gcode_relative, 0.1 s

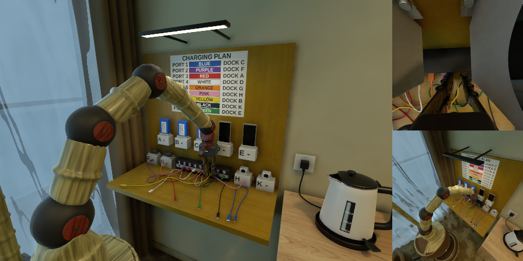R 721 -109 51, 18 0 -98, -2 -100 0, 23. Base. Camera -181 -457 552, 87 42 -26, 43 -90 0

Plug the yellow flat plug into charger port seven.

G91 G1 X0.0 Y0.0 Z0.0 A0.0 B0.0 C0.0 S24.8
